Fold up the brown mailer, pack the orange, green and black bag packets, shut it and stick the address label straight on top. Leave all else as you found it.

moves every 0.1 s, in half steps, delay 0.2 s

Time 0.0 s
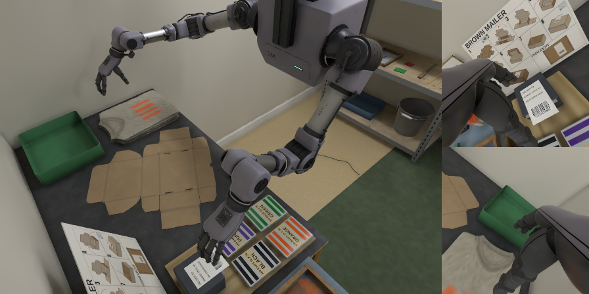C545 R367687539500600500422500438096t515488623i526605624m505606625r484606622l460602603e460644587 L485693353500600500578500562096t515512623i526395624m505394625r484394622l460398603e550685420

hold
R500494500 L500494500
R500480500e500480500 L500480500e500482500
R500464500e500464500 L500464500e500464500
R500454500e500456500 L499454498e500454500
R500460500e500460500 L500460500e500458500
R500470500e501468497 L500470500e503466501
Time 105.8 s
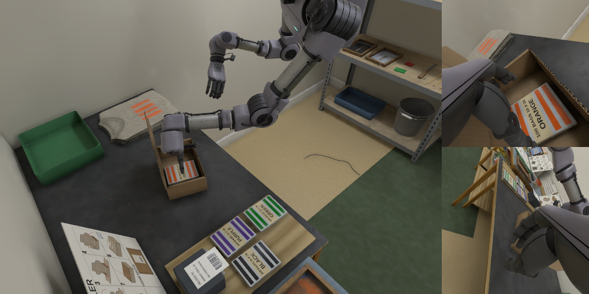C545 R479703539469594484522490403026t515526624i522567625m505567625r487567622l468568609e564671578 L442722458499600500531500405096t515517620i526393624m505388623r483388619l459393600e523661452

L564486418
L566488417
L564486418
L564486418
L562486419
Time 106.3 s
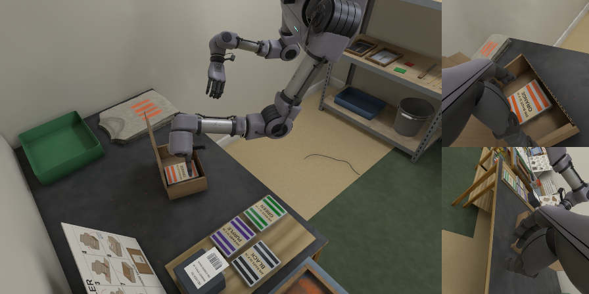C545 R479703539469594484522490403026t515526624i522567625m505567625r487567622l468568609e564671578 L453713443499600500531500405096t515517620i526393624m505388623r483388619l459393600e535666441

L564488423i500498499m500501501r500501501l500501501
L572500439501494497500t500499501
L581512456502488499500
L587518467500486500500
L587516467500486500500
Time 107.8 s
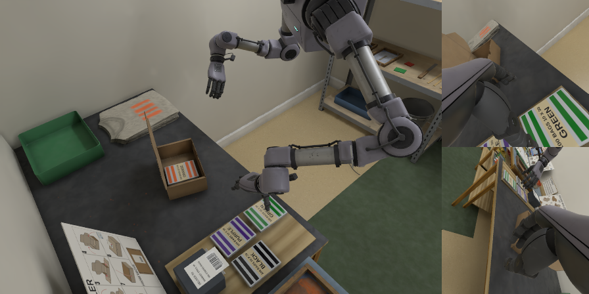C545 R479703539469594484522490403026t515526624i522567625m505567625r487567622l468568609e564671578 L517719406500600500556500417096t515517621i526394624m505389624r483389620l460395601e599631384

hold
hold
L501534497
L500564500
L499566507
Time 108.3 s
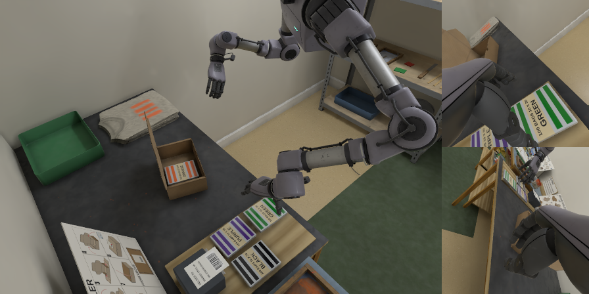C545 R479703540469594484522490403026t515526624i522567625m505567625r487567622l468568609e564671578 L524720403500600500558500419096t515517621i526394624m505389624r483389620l460395601e600622379

L499546503500500500500
L498534496
L500534500
L501534502
L500530500
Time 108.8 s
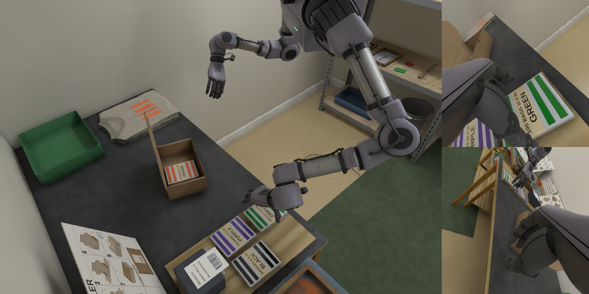C545 R479703539469594484522490403026t515526624i522567625m505567625r487567622l468568609e564671578 L524734403500600500558500419096t515517621i526394624m505389624r483389620l460395601e602641393

L500520500
hold
Li500499498
Lt500499501i500501500m500503501r500503501l501504503
Lt500495503i500501501m500507502r501506502l501507504
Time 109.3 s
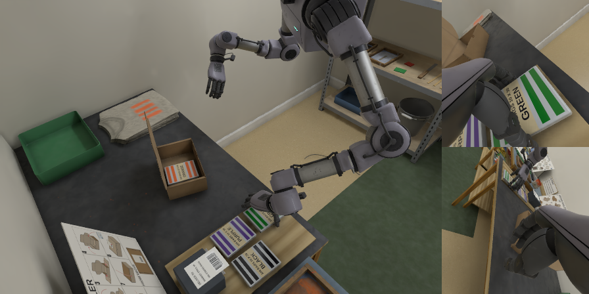C545 R479703540469594484522491403026t515526624i522567625m505567625r487567622l468568609e564671578 L524740404500600500558500419096t515517621i526394624m505389624r483389620l460395601e600647398

Lt500492503i500497499m500509501r501509502l502508505
Lt500490503m500511501r501510501l502508504
Lt500494502m500511501r501510500l501506503
Lt500492503i500504502m500503501r500501500l500499500
L501500497t500483504i499508502m500504500r500502501
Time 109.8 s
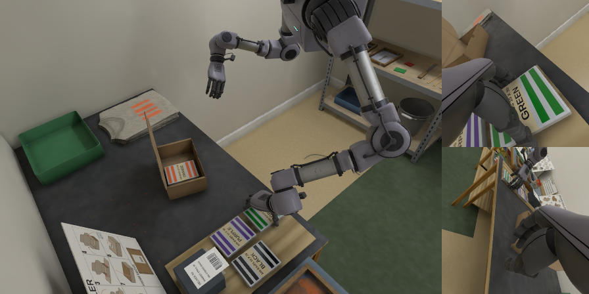C545 R479703539469594484522490403026t515526624i522567625m505567625r487567622l468568609e564671578 L524740404500600500558500419096t515512623i526394624m505396625r484398622l462404606e601647398

Lt500474505i499511503m500506501r500504501
Lt500475504i499512503m500508501
Li499513504m500510501l500499500
hold
hold
L501490497
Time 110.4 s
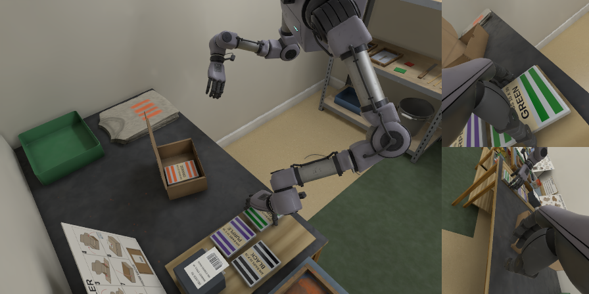C545 R479703540469594484522491403026t515526624i522567625m505567625r487567622l468568609e564671578 L524740404500600500558500419096t515509624i526395625m505396625r484397621l462405607e601647398

L501474497
L501442497
L492418502
L458430515501506502500
L423456530501512502500
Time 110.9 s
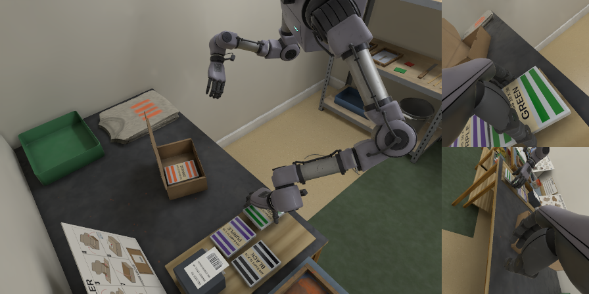C545 R479703540469594484522490403026t515526624i522567625m505567625r487567622l468568609e564671578 L524734404500600500559500419096t515509624i526396625m505398625r484398621l462404606e602641393

L400470542502516499500
L402474541500516500500
L402472537500516500500
L402472537500516500500
L403472538500516500500
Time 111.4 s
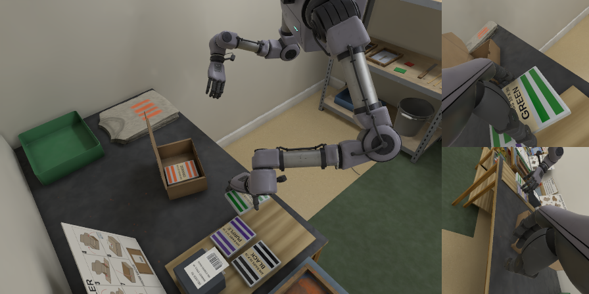C545 R479703540469594484522491403026t515526624i522567625m505567625r487567622l468568609e564671578 L505721411500600500550500413096t515509624i526396625m505398625r484398621l462404606e591650396

L404474540500516500500
L402476545500514500500i499512503r500506501
L405480551500512500500
L411486559498510501500
L416492565498508501500
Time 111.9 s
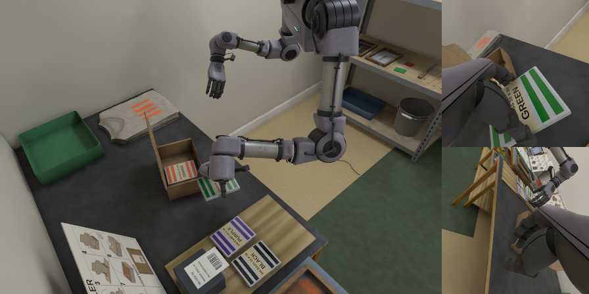C545 R479703539469594484522491403026t515526624i522567625m505567625r487567622l468568609e564671578 L479715421500600501537500407096t515509624i526396625m505398625r484398621l462404606e563665415

L421500574
L426504576500502500500
L431510580
L434512581
L435512585
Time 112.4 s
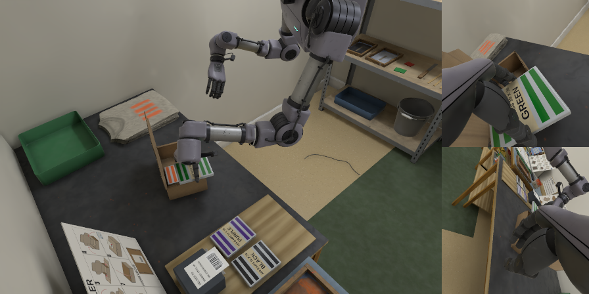C545 R479703539469594484522491403026t515526624i522567625m505567625r487567622l468568609e564671578 L457714438501600500531500405096t515509624i526396625m505398625r484398621l462404606e538667436

L440510580
L463506550i500512503m500508500r500507502
L486502516
hold
Li500511503r500505501
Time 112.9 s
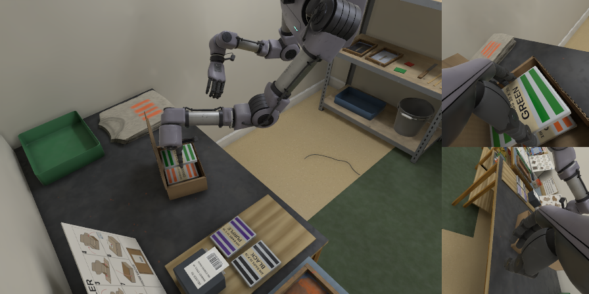C545 R479703540469594484522491403026t515526624i522567625m505567625r487567622l468568609e564671578 L441717458501600500531500405096t515509624i526396625m505398625r484398621l462404606e523661452

hold
hold
hold
L499500498
hold
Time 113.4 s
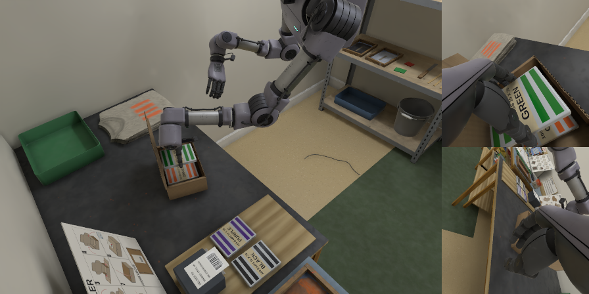C545 R479703539469594484522490403026t515526624i522567625m505567625r487567622l468568609e564671578 L441717458500600500531500405096t515509624i526396625m505398625r484398622l462404606e523661452

L499498498
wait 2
L500530500
L500560500
L500572500
L498562501
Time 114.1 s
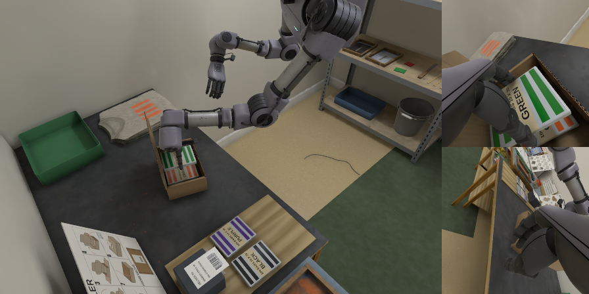C545 R479703539469594484522491403026t515526624i522567625m505567625r487567622l468568609e564671578 L441721458500600500531500405096t515509624i526396625m505398625r484398622l462404606e522661451

L500546500
L500532500
L500526500t501477504i500511503r500505501
L500524500t501483503i500509502m500506500r500504501
L500512500t500494501i500503501m500502500r500501500
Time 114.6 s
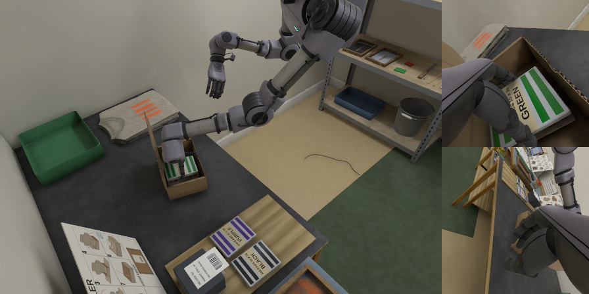C545 R479703539469594484522490403026t515526624i522567625m505567625r487567622l468568609e564671578 L441735458500600500531500405096t515509624i526396625m505398625r484398622l462404606e518658450

Lt500499500i500499500m500499500r500499500
L500500500t500499500l500499500
Lt500499500i500498499m500498500r500498500
Lt500501500i500498499l500499499
Lt500502499i500495498m500497500r500497500l499497499
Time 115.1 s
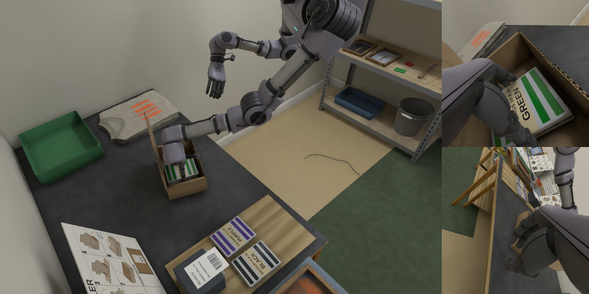C545 R479703539469594484522490403026t515526624i522567625m505567625r487567622l468568609e564671578 L441737458500600500531500405096t515511623i526396625m505397625r484397622l461404606e517657450

Lt500507497i501489494m500492497r499493497l498490494
Li501487493r499493497l498491495
Lt500504498i501492496
Li500496498l499496498
Li500498499
hold
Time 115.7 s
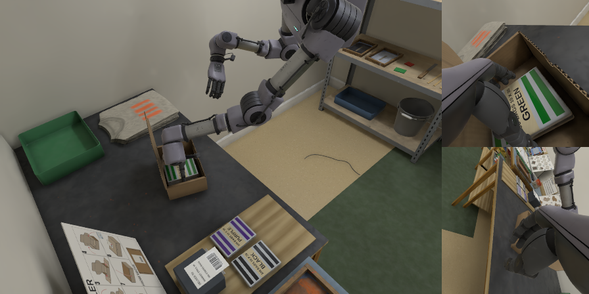C545 R479703539469594484522490403026t515526624i522567625m505567625r487567622l468568609e564671578 L441737457500600500531500405096t515518620i527389622m505388622r483389619l459394601e517657450

hold
L500458500
L500418500i500498499
L500400500
L504408495
L524434468
L549468437
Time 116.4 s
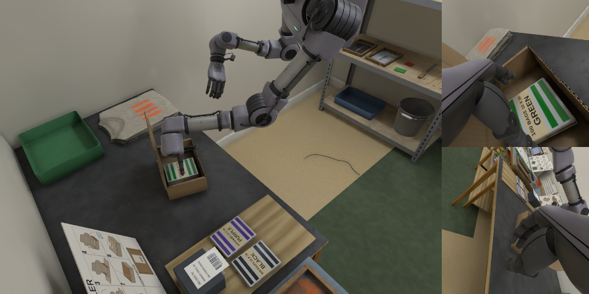C545 R479703539469594484522490403026t515526624i522567625m505567625r487567622l468568609e564671578 L441724458500600500531500405096t515518620i527389622m505388622r483389619l459393600e522660451

L564484418
L564486418
L562486419
L562486419
L562486419
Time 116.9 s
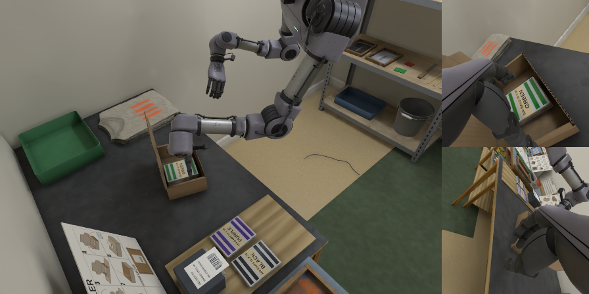C545 R479703539469594484522490403026t515526624i522567625m505567625r487567622l468568609e564671578 L453713443500600500531500405096t515518620i526389622m505388622r483389619l459393600e534666440

L561488417t500498501i500503501m500501501r500502501l501503502
L560498415500496500500i500504501m500500501r500503502
L557508413500492500500t500492502i500505501m500502500
L558514407500488500500t500498501i500498499m500503501
L557516406502488499500
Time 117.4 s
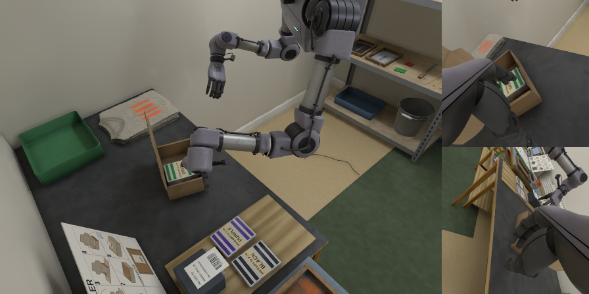C545 R479703539469594484522490403026t515526624i522567625m505567625r487567622l468568609e564671578 L469710421500600500532500405096t515517621i526395624m505389623r484390620l460395601e552665418

L557516406502488499500
L556514407500488500500
L558514407500488500500
L557514410500488500500
L557514408500488500500
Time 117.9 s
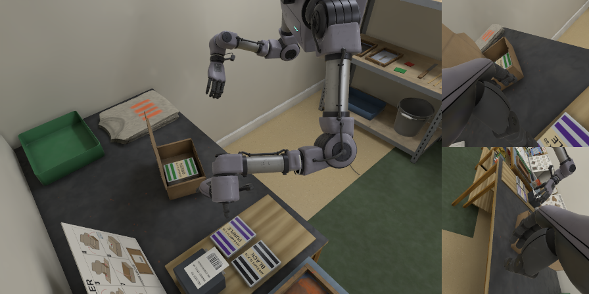C545 R479703539469594484522490403026t515526624i522567625m505567625r487567622l468568609e564671578 L485714397500600500542500409096t515515622i526397625m505392624r484392621l460396602e569653395

L557514406500488500500
L554514407500488500500
L556516407500488500500
L556514411500488500500
L555514414497488499500
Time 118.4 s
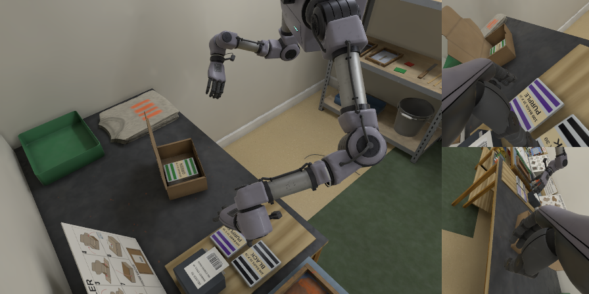C545 R479703539469594484522490403026t515526624i522567625m505567625r487567622l468568609e564671578 L500718372500600501552501414096t515515622i526397625m505392624r484392621l460396602e577638382

L534508444497492499500
hold
L500500500
hold
L502506499
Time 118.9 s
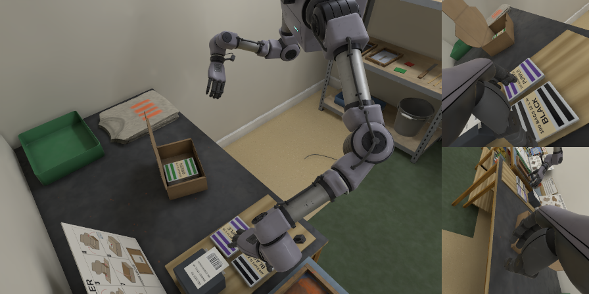C545 R479703539469594484522490403026t515526624i522567625m505567625r487567622l468568609e564671578 L511720356500600500558500419096t515515622i526397625m505392624r484392621l460396602e577633379

L504534503
L507562505
L506564508
L504548503
L501536497
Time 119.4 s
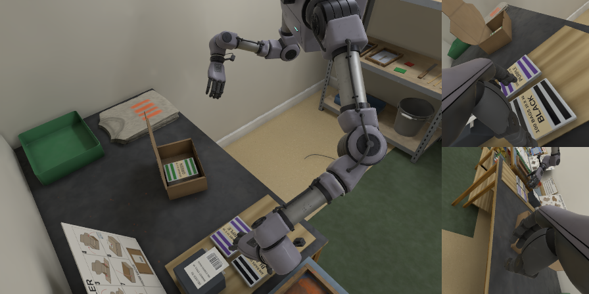C545 R479703539469594484522491403026t515526624i522567625m505567625r487567622l468568609e564671578 L512727356500600500558500419096t515515622i526397625m505392624r484392621l460396602e574639382

L499532498
L500534500
L500532500
L500520500i501493497
Li501492496
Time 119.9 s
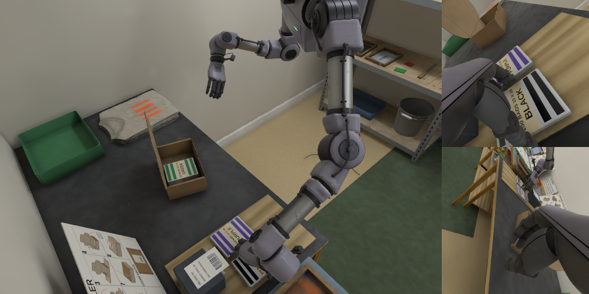C545 R479703539469594484522491403026t515526624i522567625m505567625r487567622l468568609e564671578 L512738357500600500558500419096t515515622i526396625m505392624r484392621l460396602e565645387

Li501495497
Lt500499501i500503501m500501501r500503501l501502501
Lt500495502i499508501m500504501r501506501l501505503
Lt500492502i499508501m500508501r501509501l501506504
L500502500t500499501i500499500m500511501r501510500l502507504
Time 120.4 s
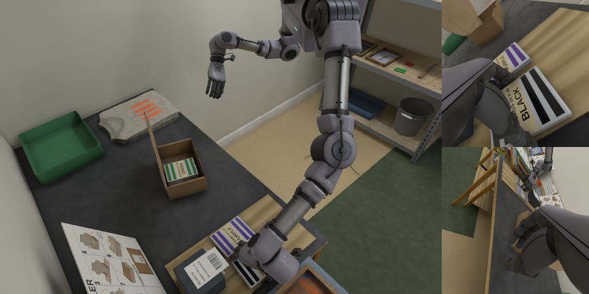C545 R479703539469594484522490403026t515526624i522567625m505567625r487567622l468568609e564671578 L512740357500600500558500419096t515515622i526395624m505392624r484392621l460397602e562646388

Lm500510501r501510500l501506503
Lt501501500m500512501r500499500
Lt500495502i500503501m500502501r500501500l500501500
Lt500486504i500506502m500502501r500502500
Lt500478505i499510503m500504501
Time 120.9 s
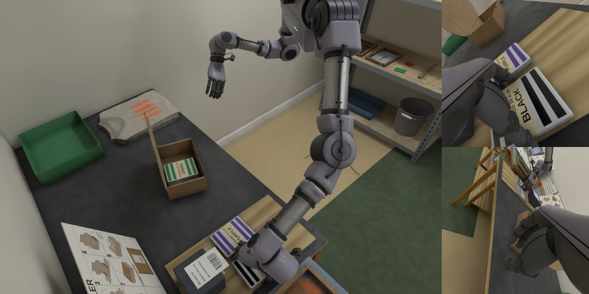C545 R479703539469594484522490403026t515526624i522567625m505567625r487567622l468568609e564671578 L512740357500600500558500419096t515516622i526397625m505400625r485402622l462406607e562646388

Lt500476505i499512503m500507501r500504501
Lr500505501
hold
Lm500507500r500504501
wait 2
L503492501
L502476499
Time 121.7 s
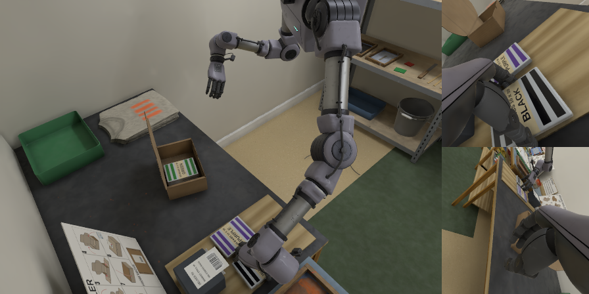C545 R479703539469594484522490403026t515526624i522567625m505567625r487567622l468568609e564671578 L512740356500600500558500419096t515513623i525399626m505401625r485401622l463409608e562646388

L499442498
L495418503
L478434536500504500500
L456460572503508501500
L442478593503512501500t501478504r500503500
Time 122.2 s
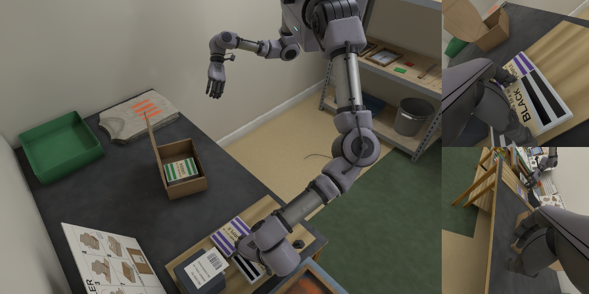C545 R479703539469594484522490403026t515526624i522567625m505567625r487567622l468568609e564671578 L512727357500600499558499419096t515512623i525400626m505401625r485401622l463409608e573640383

L442478593501512502500
L443478587500512500500
L442478588500512500500
L441478591503512501500t502478504r500505501
L443480590503512501500
